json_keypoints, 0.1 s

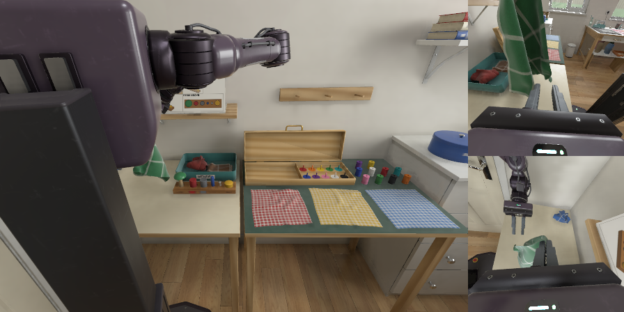R 451 -33 1215, 37 64 -68, 93 -20 32, 2. L 408 92 1039, -17 -91 -38, -98 19 -1, 23. Base. Camera -431 -201 1482, 86 -19 -48, -22 -97 -2
{"right": {"points": [406.6, -110.1, 1295.9, 440.4, -31.2, 1211.4, 460.6, -35.4, 1218.3]}, "left": {"points": [429.0, 201.1, 1084.4, 386.8, 96.0, 1039.1, 429.3, 87.8, 1039.4]}, "base": [0.0, 0.0, 0.000]}

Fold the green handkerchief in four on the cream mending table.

{"right": {"points": [406.7, -110.1, 1295.9, 441.3, -31.3, 1211.7, 459.9, -35.2, 1218.0]}, "left": {"points": [428.9, 201.0, 1084.4, 386.7, 95.9, 1039.2, 429.2, 87.7, 1039.4]}, "base": [0.1, 0.1, 0.000]}
